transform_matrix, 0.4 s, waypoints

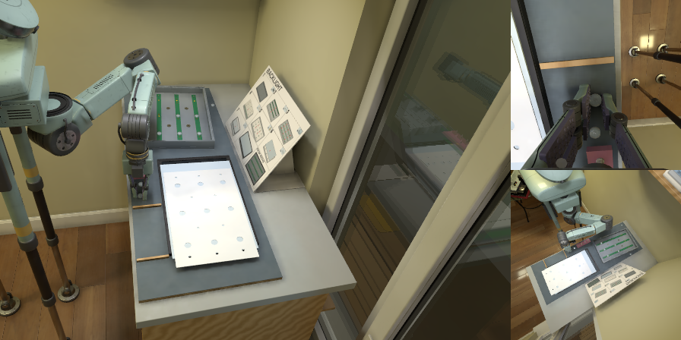R 454 -170 30, 0 0 -100, -99 13 0, 14. Base. Camera 397 -1121 913, 32 71 -63, 94 -31 13
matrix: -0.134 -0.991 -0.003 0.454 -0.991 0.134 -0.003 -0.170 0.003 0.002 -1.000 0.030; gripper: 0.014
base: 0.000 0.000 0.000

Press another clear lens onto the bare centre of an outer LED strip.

matrix: -0.145 -0.989 -0.006 0.455 -0.989 0.145 -0.003 -0.166 0.004 0.005 -1.000 0.037; gripper: 0.007
